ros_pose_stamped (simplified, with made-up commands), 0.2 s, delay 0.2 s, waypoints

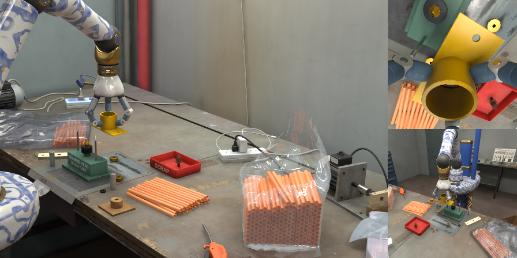R 533 159 150, 0 0 -100, 100 -1 0, 41, tips 0 -30 133, 24 13 132, -24 14 133. Base. Camera -387 -1312 718, 61 72 -32, 77 -64 2
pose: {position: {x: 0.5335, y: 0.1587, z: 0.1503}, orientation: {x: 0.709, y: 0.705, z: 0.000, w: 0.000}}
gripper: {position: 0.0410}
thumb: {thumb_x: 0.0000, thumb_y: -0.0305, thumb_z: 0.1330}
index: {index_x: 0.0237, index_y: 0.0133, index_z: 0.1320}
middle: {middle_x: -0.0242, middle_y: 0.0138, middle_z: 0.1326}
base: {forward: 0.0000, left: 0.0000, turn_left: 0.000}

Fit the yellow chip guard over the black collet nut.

pose: {position: {x: 0.4855, y: 0.2011, z: 0.1603}, orientation: {x: 0.706, y: 0.708, z: -0.002, w: -0.002}}
gripper: {position: 0.0262}
thumb: {thumb_x: 0.0000, thumb_y: -0.0236, thumb_z: 0.1306}
index: {index_x: 0.0132, index_y: 0.0072, index_z: 0.1266}
middle: {middle_x: -0.0140, middle_y: 0.0084, middle_z: 0.1276}
base: {forward: 0.0000, left: 0.0000, turn_left: 0.001}
